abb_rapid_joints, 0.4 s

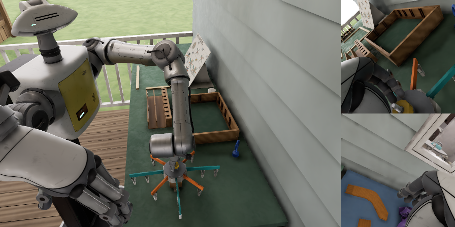R joints 6 97 43 113 99 -99 29, 444 -532 546, 0 0 -100, 100 0 0, 104, tips 9 -10 133, 25 112 135, 7 113 135, -11 113 131. L joints 104 5 -110 73 -73 92 -10, 492 -73 123, 0 0 -100, -1 -100 0, 40, tips 14 -22 134, 26 -79 135, 7 -79 135, -11 -43 71. Torso joints 772. Base. Camera 615 -701 852, -16 79 -59, 98 17 -4
T_ROB_R: MoveAbsJ [5.6,96.8,43.5,112.7,99.0,-98.9,28.8], vmax, fine, tool0;
T_ROB_R: g_MoveTo 103.7;
T_ROB_R: Set_thumb [8.8,-10.0,133.1];
T_ROB_R: Set_index [24.9,112.3,134.9];
T_ROB_R: Set_middle [6.5,112.7,135.3];
T_ROB_R: Set_ring [-11.4,113.1,131.3];
T_ROB_L: MoveAbsJ [104.2,4.7,-109.7,72.8,-73.1,92.5,-10.3], vmax, fine, tool0;
T_ROB_L: g_MoveTo 40.1;
T_ROB_L: Set_thumb [13.9,-22.4,134.1];
T_ROB_L: Set_index [25.8,-78.9,135.4];
T_ROB_L: Set_middle [7.2,-78.6,135.0];
T_ROB_L: Set_ring [-10.8,-43.5,71.1];
Set_torso [771.6];
Set_base [0.0,0.0,0.0];

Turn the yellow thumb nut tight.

T_ROB_R: MoveAbsJ [5.6,96.8,43.6,112.7,99.0,-98.9,28.8], vmax, fine, tool0;
T_ROB_L: MoveAbsJ [95.6,8.5,-107.4,61.1,-53.1,94.7,22.7], vmax, fine, tool0;
T_ROB_L: g_MoveTo 40.6;
T_ROB_L: Set_thumb [13.9,-22.3,134.1];
T_ROB_L: Set_index [25.8,-79.0,135.5];
T_ROB_L: Set_middle [7.2,-78.6,135.1];
T_ROB_L: Set_ring [-10.8,-43.5,71.2];
Set_base [0.0,0.1,0.0];
